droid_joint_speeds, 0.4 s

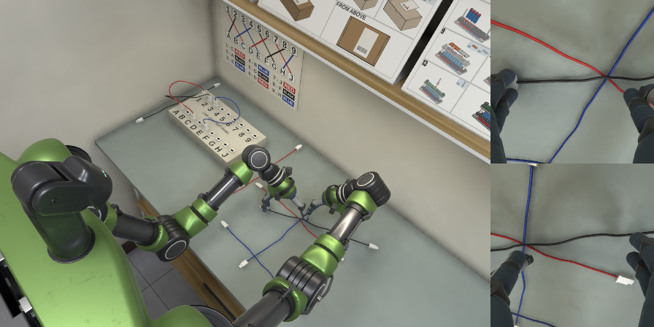R joints -10 52 46 47 -103 88, 703 -14 56, -4 11 -99, 36 -93 -11, 114, tips 0 -63 148, 12 69 146, -12 68 146. L joints -2 24 91 44 -88 125, 638 106 33, 8 -16 -99, 39 -90 17, 120, tips 0 68 146, 12 -69 147, -12 -69 147. Torso joints 519. Base. Camera 9 -428 1218, 42 49 -76, 76 -65 0

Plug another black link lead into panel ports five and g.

[0.00, 0.02, -0.04, 0.00, 0.01, -0.01, 0.00, 0.000, -0.012, -0.009, 0.000, 0.000, 0.000, 0.000, 0.000, 0.000, 0.00, -0.03, -0.05, 0.01, 0.06, -0.06, 0.00, 0.000, 0.003, -0.003, 0.000, 0.000, 0.000, 0.000, 0.000, 0.000, -0.001, 0.000, 0.000, 0.000]
